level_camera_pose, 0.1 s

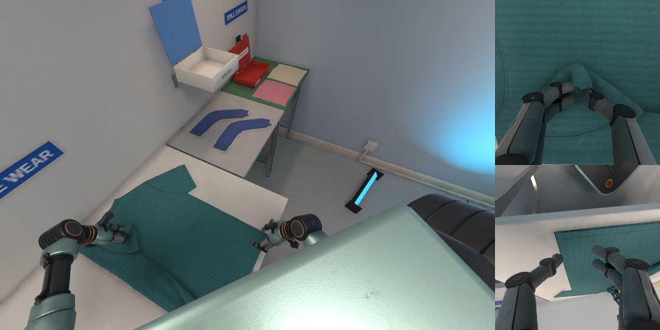R 55 760 207, -50 86 12, -42 -12 -90, 43, tips 0 -31 146, 12 30 147, -12 30 146. L -502 778 221, 11 95 29, 89 3 -45, 8, tips 0 13 145, 12 -12 147, -12 -12 147. Base. Head -22 54. Camera 1605, 0 81 59, 100 0 0
R514690302450586512458488410043t500500500i500500500m500500500 L375695305511595529589503455008t500500500i500500500m500500500 B500500500 E500500

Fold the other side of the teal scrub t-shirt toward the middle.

R514690302450586512458488410044 L378695312511595529589503455008
